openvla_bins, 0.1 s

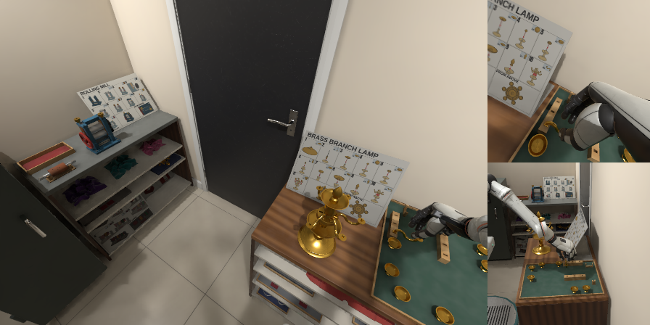R 648 253 792, -16 65 74, 54 -57 62, 19, tips 21 46 177, 34 86 178, 9 87 178, -14 57 94, -31 56 84. Base. Camera 1591, 0 -75 -67

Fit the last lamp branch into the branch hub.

128 128 128 129 127 129 36 128 128 128 128 128 128 128 128 128 128 128 128 128 128 128 128 128 128
